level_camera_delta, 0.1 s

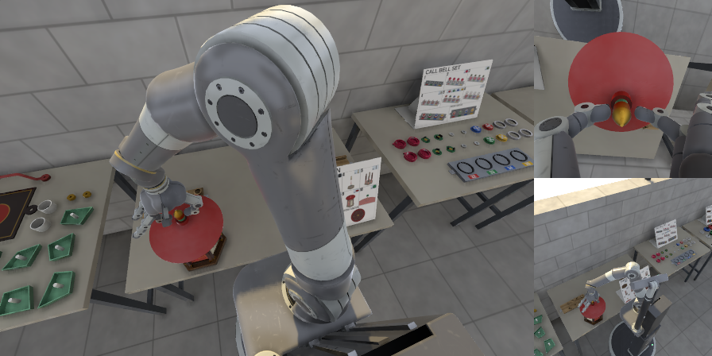R -281 635 307, -2 100 0, -95 -2 -31, 36, tips 0 -31 158, 30 122 159, 0 28 160, -30 125 157. Base. Camera 1680, 0 81 58, 100 0 0

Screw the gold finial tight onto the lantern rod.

R501500499500453500499t500500500i500503497m500501500r500499500 B500500500
